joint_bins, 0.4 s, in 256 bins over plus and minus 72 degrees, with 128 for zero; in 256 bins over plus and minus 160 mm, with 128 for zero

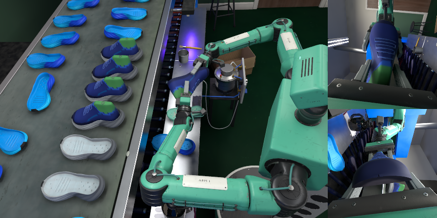R joints 81 77 -90 112 -6 43 -14, 533 -234 1043, 19 98 -10, -13 12 98, 90. L joints 92 20 -112 106 -71 -31 -117, 546 -176 1034, 25 -96 14, 11 -12 -99, 54. Torso joints 572. Base. Camera 240 590 1920, 32 -53 -78, -91 -39 -11

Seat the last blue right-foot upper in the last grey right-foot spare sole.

128 128 128 127 128 129 128 185 128 127 128 127 128 128 128 101 128 115 170 128
